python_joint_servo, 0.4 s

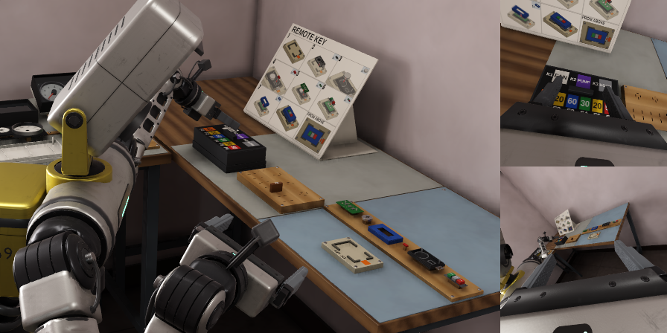R joints 26 48 36 121 -57 89 7, 327 -263 288, 38 91 -15, 83 -41 -37, 110. L joints -11 55 79 78 -124 81 -29, 258 783 104, 71 40 -58, 49 -87 0, 76. Torso joints 219. Base. Camera 284 -1225 792, 2 93 -37, 100 1 7
right.servo_j([0.461, 0.836, 0.620, 2.119, -1.003, 1.551, 0.117])
right.gripper.move(0.110)
left.servo_j([-0.194, 0.965, 1.380, 1.354, -2.164, 1.420, -0.511])
left.gripper.move(0.076)
torso.move(0.219)
base.move(0.000, 0.000, 0.000)

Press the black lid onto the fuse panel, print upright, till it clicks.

left.servo_j([-0.241, 0.985, 1.518, 1.452, -2.155, 1.570, -0.472])
